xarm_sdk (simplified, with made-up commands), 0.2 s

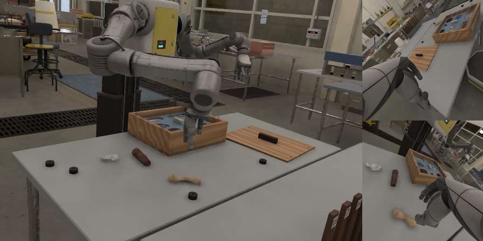R 504 -471 143, -2 3 -100, -47 88 3, 42, tips 14 22 134, 26 80 135, 7 80 135, -11 43 71. L 376 483 213, 0 0 -100, -58 82 0, 23, tips 15 -24 123, 17 -78 124, 7 -47 80, -11 -43 71. Base. Camera 896 -1400 529, -40 87 -30, 89 45 10
right.set_servo_cartesian([503.7, -470.7, 143.1, 178.2, -0.3, -151.7])
right.set_gripper_position(343)
right.move_thumb(13.9, 22.0, 133.7)
right.move_index(25.8, 79.9, 134.9)
right.move_middle(6.9, 80.2, 134.9)
right.move_ring(-10.6, 43.3, 70.9)
left.set_servo_cartesian([376.3, 483.3, 212.9, -179.9, 0.0, -144.7])
left.set_gripper_position(185)
left.move_thumb(15.2, -23.6, 122.5)
left.move_index(16.8, -77.7, 123.9)
left.move_middle(6.7, -47.0, 80.1)
left.move_ring(-10.9, -43.5, 71.0)
base.move(0.0, 0.0, 0.0)

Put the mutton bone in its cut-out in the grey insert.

right.set_servo_cartesian([503.7, -470.7, 91.8, 178.4, -0.1, -151.7])
right.set_gripper_position(317)
right.move_thumb(13.8, 26.1, 133.3)
right.move_index(25.3, 77.6, 135.1)
right.move_middle(6.9, 77.7, 134.6)
right.move_ring(-10.5, 43.4, 70.6)
left.set_servo_cartesian([376.5, 483.2, 212.6, -179.9, 0.0, -144.7])
left.set_gripper_position(189)
left.move_thumb(15.2, -23.8, 122.1)
left.move_index(16.6, -77.6, 123.9)
left.move_middle(6.7, -47.0, 79.9)
left.move_ring(-10.9, -43.8, 70.6)
base.move(-0.2, -0.1, 0.0)
